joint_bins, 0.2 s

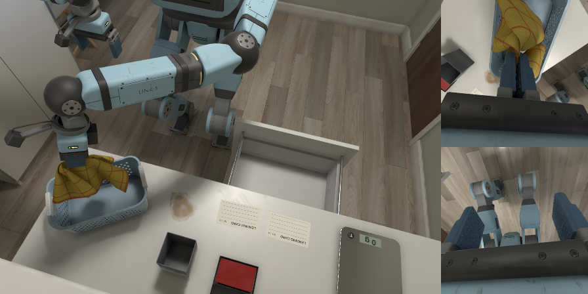R joints 90 37 -81 119 -86 98 -98, 471 -132 1077, 0 0 -100, 0 -100 0, 94. L joints 84 0 -70 49 64 -82 -9, 814 -21 1066, 32 -12 -94, -78 -59 -19, 3. Torso joints 278. Camera 1034 361 1659, -50 -11 -86, -26 96 3

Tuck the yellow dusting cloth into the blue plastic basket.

128 128 128 128 128 128 128 255 128 128 128 128 128 128 128 1 128
